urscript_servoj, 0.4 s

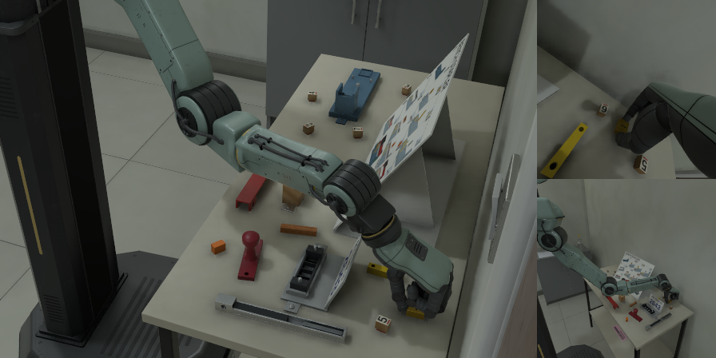R joints 30 36 64 16 -64 -27, 737 -306 20, 3 -1 -100, 99 -11 3, 13, tips 20 33 148, 21 77 150, 8 53 86, -13 48 76. Torso joints 619. Base. Camera 702 -1189 911, -20 78 -60, 96 27 2
servoj([0.5316, 0.6203, 1.1203, 0.2839, -1.1204, -0.4637])
rq_move(227)
set_thumb([0.020, 0.033, 0.148])
set_index([0.021, 0.077, 0.150])
set_middle([0.008, 0.053, 0.086])
set_ring([-0.013, 0.048, 0.076])
set_torso([0.619])
set_base([0.000, 0.000, 0.0000])

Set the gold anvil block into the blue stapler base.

servoj([0.5352, 0.6095, 1.2080, 0.2800, -1.1894, -0.4455])
rq_move(255)
set_thumb([0.021, 0.045, 0.146])
set_index([0.023, 0.067, 0.147])
set_middle([0.008, 0.053, 0.080])
set_ring([-0.013, 0.049, 0.071])
